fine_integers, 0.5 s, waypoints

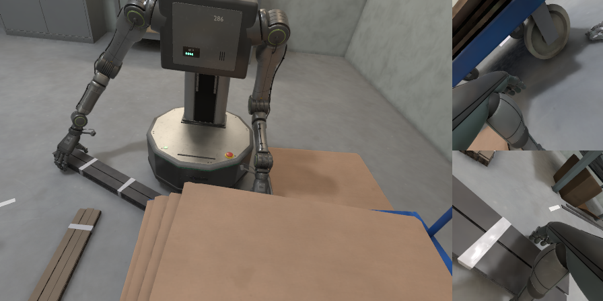R 120 -688 36, -15 -4 -99, 91 -39 -12, 114, tips 18 -20 143, 25 132 144, 5 132 145, -15 133 140, -33 130 118. L 372 308 99, 4 4 -100, -100 0 -4, 114, tips 18 20 143, 25 -132 144, 5 -132 145, -15 -133 141, -33 -130 117. Camera 1204 98 1125, -77 3 -63, -5 99 12
11952,-68773,3616,-25684,-17075,2357,11420,1790,-2017,14258,2491,13153,14417,486,13178,14528,-1501,13300,14010,-3347,13007,11770,37217,30758,9895,-21872,21762,50,11420,1777,2037,14271,2498,-13153,14428,479,-13209,14477,-1487,-13284,14054,-3319,-13002,11741

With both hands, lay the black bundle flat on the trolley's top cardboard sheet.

11411,-68349,3597,-25964,-16609,2318,11087,1776,-799,14814,2488,11837,14914,488,11811,14921,-1497,12027,14476,-3300,11505,12631,37225,30760,9892,-21879,21840,86,11420,1786,1970,14276,2496,-13221,14371,480,-13226,14474,-1496,-13299,14069,-3336,-13058,11706
